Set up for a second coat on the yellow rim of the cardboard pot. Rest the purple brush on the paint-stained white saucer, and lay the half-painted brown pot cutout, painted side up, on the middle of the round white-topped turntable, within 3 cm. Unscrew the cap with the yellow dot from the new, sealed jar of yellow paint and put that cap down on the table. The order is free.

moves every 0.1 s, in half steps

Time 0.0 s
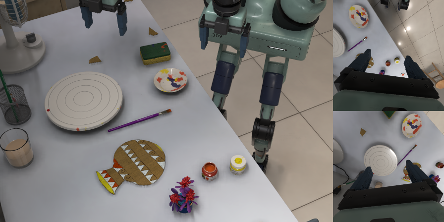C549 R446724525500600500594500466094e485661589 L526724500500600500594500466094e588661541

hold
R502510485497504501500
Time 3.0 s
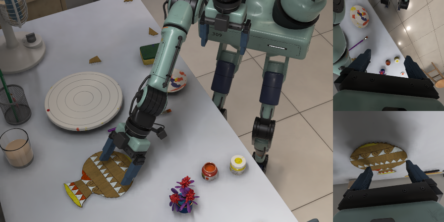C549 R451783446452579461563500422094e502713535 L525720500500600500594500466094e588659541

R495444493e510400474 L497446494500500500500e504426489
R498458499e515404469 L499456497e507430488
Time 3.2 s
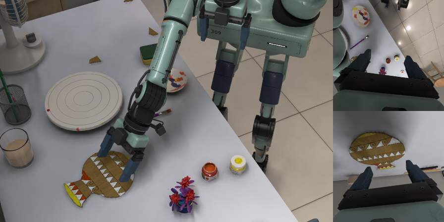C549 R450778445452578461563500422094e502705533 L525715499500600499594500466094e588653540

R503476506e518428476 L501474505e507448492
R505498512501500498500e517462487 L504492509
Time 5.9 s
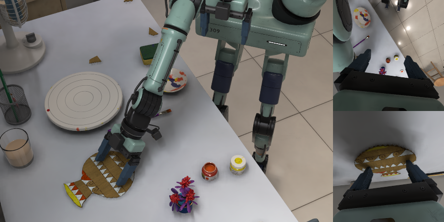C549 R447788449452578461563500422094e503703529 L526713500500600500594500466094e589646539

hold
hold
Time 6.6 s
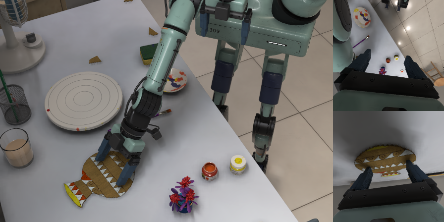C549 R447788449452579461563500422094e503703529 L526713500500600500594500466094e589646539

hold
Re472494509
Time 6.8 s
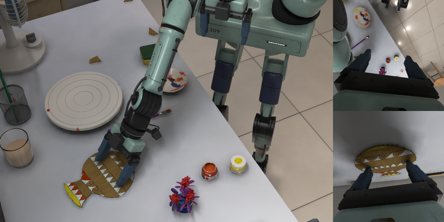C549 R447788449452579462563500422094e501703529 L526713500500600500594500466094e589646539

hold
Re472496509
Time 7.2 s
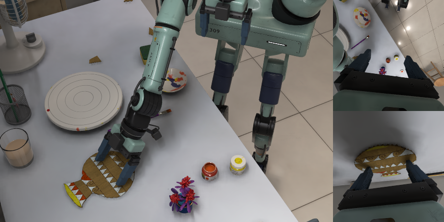C549 R447788449452579461563500422094e497702531 L526713500500600500594500466094e589646539

R508504509
R515506518
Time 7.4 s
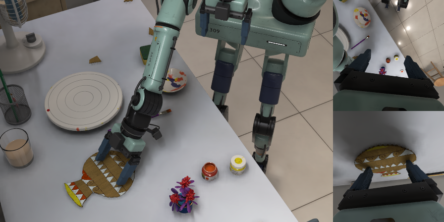C549 R447788449452578461563500422094e497702531 L526713500500600500594500466094e589646539

R526506531
R530506540
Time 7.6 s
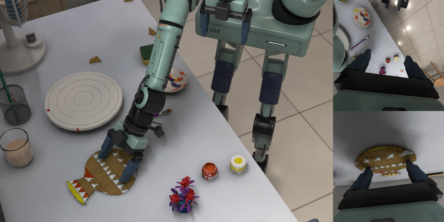C549 R449788452452578461563500422094e500699530 L526713500500600500594500466094e589646539

R534506545
R533504544
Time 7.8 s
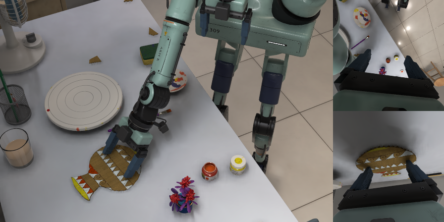C549 R452788456452578461563500422094e504695530 L526713500500600500594500466094e589646539

R528504536
R521502528
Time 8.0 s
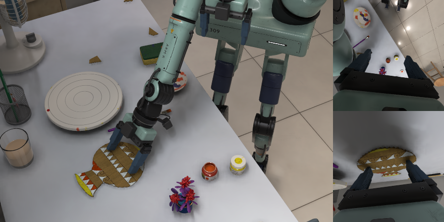C549 R455788459452578461563500422094e508692530 L526713500500600500594500466094e589646539

R513492517
R504484509
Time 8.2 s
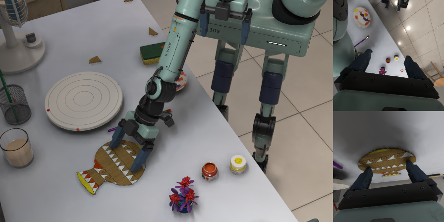C549 R456788460452579461563500422094e510691530 L526713500500600500594500466094e589646539

R488478493
R471482479
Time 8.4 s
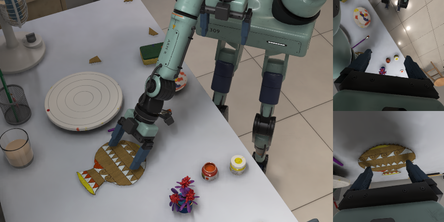C549 R455786460452579461563500422094e510689531 L526713500500600500594500466094e589646539

R449490464
R434496453501498498500
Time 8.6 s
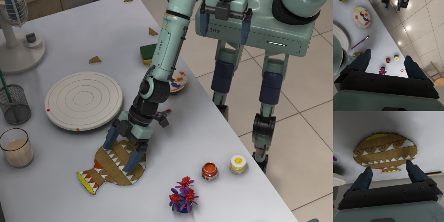C549 R450785456452579462563501422094e504691532 L526713500500600500594500466094e589646539

R430502453
R437508457500498500500
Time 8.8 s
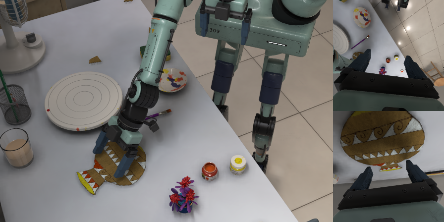C549 R444785452453579462563501423094e496696532 L526713500500600500594500466094e589646539

R455512470
R472512480
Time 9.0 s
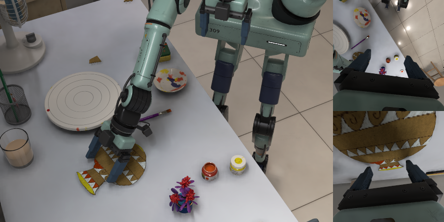C549 R440786449452579462563501423094e492702532 L526713500500600500594500466094e589646539

R487508490
hold
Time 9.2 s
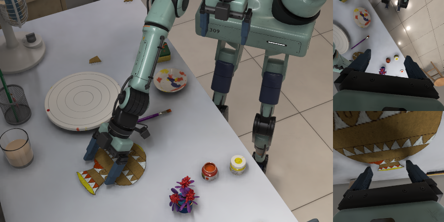C549 R439787448452579462564501423094e491705532 L526713500500600500594500466094e589646539

hold
hold
R499502497
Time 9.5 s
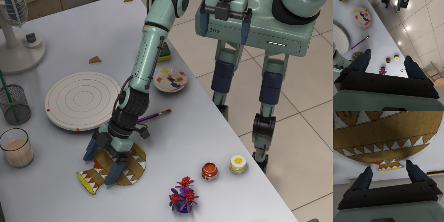C549 R439787448452579461564501423094e491705532 L526713500500600500594500466094e589646539

R497502494
R493506492
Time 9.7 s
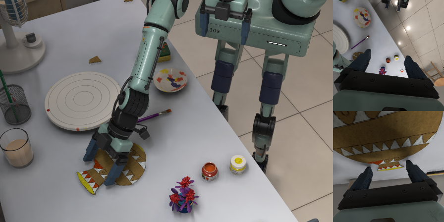C549 R439787448452579461563501423094e491706532 L526713500500600500594500466094e589646539

R492508491
R493508492
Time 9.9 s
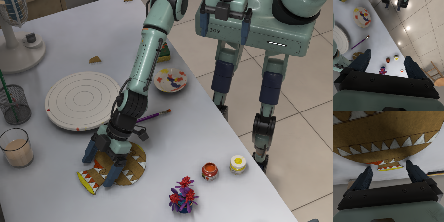C549 R438788447452579461563501423094e490708532 L526713500500600500594500466094e589646539

R496508495
R498510499
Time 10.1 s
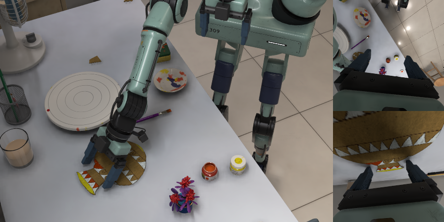C549 R437789447452579461564501423094e490710532 L526713500500600500594500466094e589646539

R500510500
R500512500
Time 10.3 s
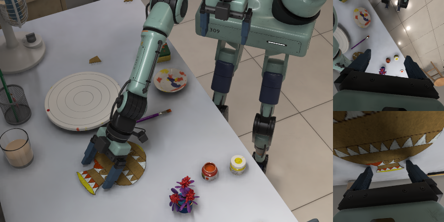C549 R437789447452579461564500423094e490710532 L526713500500600500594500466094e589646539

R500500500
hold
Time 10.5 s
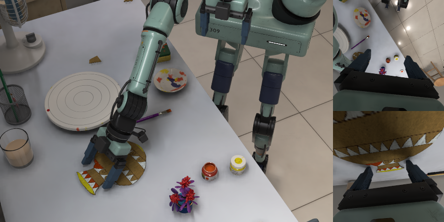C549 R437789446452579461564500423094e490710532 L526713500500600500594500466094e589646539

hold
hold
hold
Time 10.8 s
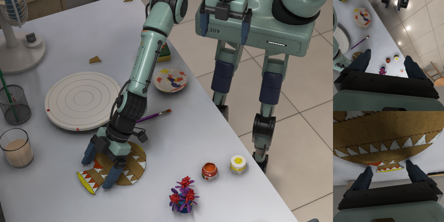C549 R437789446452579461564500423094e490710532 L526713500500600500594500466094e589646539

hold
R500500500500500500463
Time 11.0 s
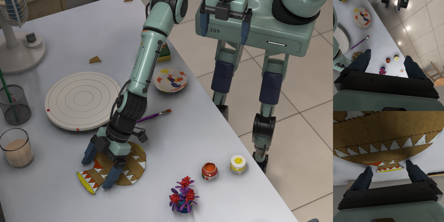C549 R437789447452579461564500423094e490710532 L526713500500600500594500466094e589646539

hold
hold
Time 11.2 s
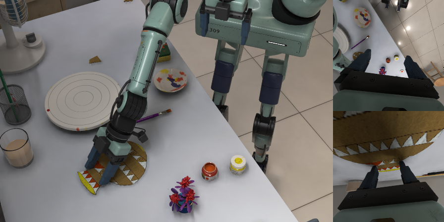C549 R437789446452579461564500423059e490710532 L526713500500600500594500466094e589646539

hold
R500488500
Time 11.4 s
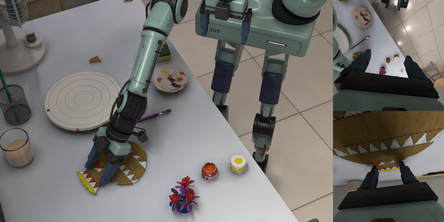C549 R437789447452579461564500423059e490710532 L526713500500600500594500466094e589646539

R499462502
R498440508500500500497
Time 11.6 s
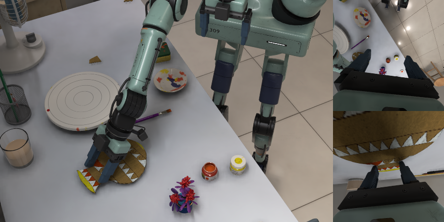C549 R437786447452579461564500423059e490708532 L526713500500600500594500466094e589646539

R495436518
R494452522
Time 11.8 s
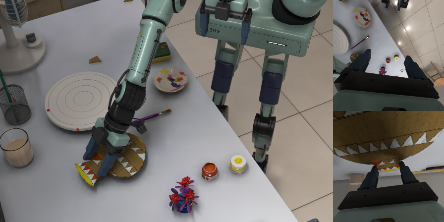C549 R437780448452579461564500423059e490702533 L526713500500600500594500466094e589646539

R495474518
hold
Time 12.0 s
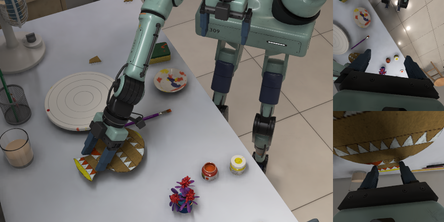C549 R436778450452579461564500423059e490698534 L526713500500600500594500466094e589646539

hold
hold
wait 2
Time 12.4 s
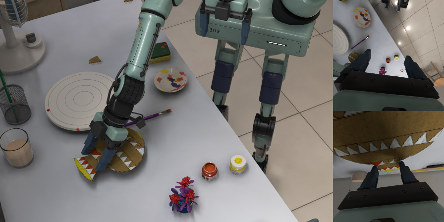C549 R436778450452579461564500423059e490697534 L526713500500600500594500466094e589646539

R489488519500504500500
R479478541500510500500
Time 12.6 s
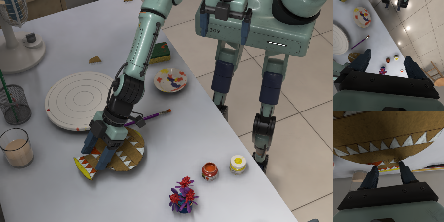C549 R436777451452579462563501422059e490697535 L526713500500600500594500466094e589646539

R463474573500520500500
R453482595500526500500
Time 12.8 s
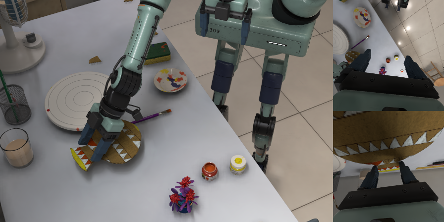C549 R432775458450579465558500418059e490691536 L526713500500600500594500466094e589646539

R445490609500530500500
R442494614500530500500
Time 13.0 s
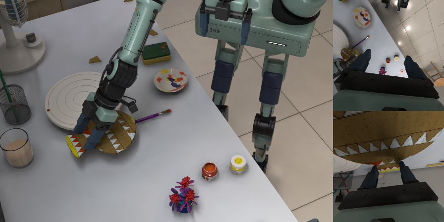C549 R427774468447579469550500413059e490686538 L526713500500600500594500466094e589646539

R444498615500532500500
R443498617500532500500
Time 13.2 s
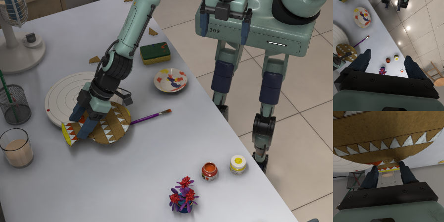C549 R422773478444579474541500409059e491682540 L526713500500600500594500466094e589646539

R445498613500532500500
R444498615500532500500
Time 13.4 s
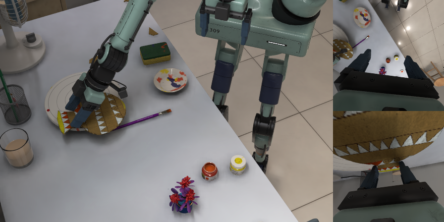C549 R418773486442579478535500406059e491679541 L526713500500600500594500466094e589646539

R447502610501530498500
R451506603501528498500
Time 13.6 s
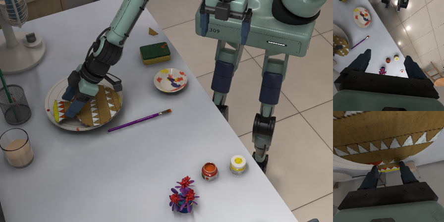C549 R412773498440579485523500403059e490677543 L526713500500600500594500466094e589646539

R457512588502524501500
R467520571502520501500
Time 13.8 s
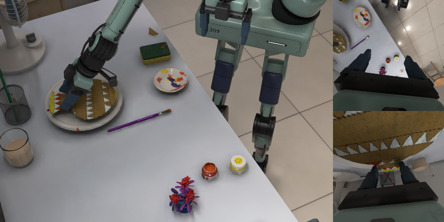C549 R408774506439579490516500401059e489677544 L526713500500600500594500466094e589646539

R478526547502514501500
R487526527
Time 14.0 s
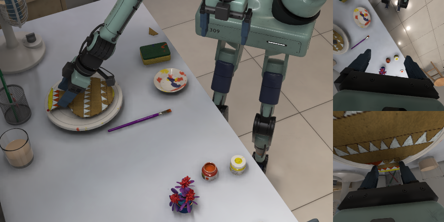C549 R406777510439579493512500401059e488678543 L526713500500600500594500466094e589646539

R496520511
hold
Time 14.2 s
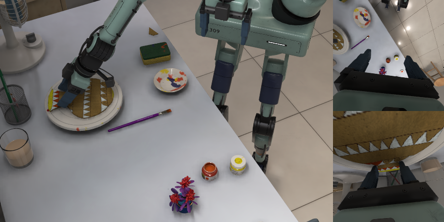C549 R406778511439579493512500401059e488680542 L526713500500600500594500466094e589646539

hold
R500500500
hold
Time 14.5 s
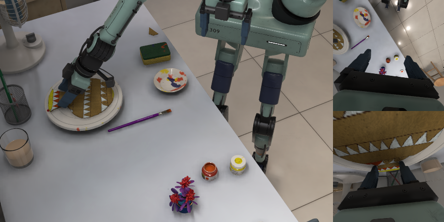C549 R406779511439579493512501401059e488680542 L526713500500600500594500466094e589646539

R500500500500500500523
hold
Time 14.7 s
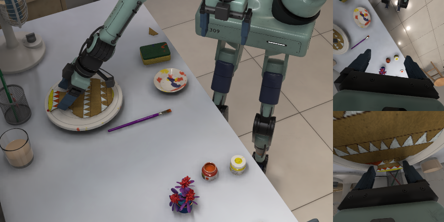C549 R406779511439579493512500401082e488680542 L526713500500600500594500466094e589646539

hold
hold
R503498499
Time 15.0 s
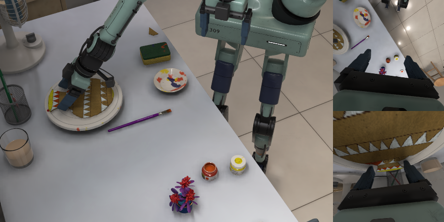C549 R406779511439579493512500401082e488680542 L526713500500600500594500466094e589646539

R512480495500498496500
R530462492500496491500
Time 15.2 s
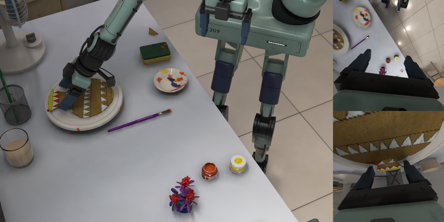C549 R407777511440580493512500401082e488679543 L526713500500600500594500466094e589646539

R561458482502492480500
R594472476503488470500e475440560
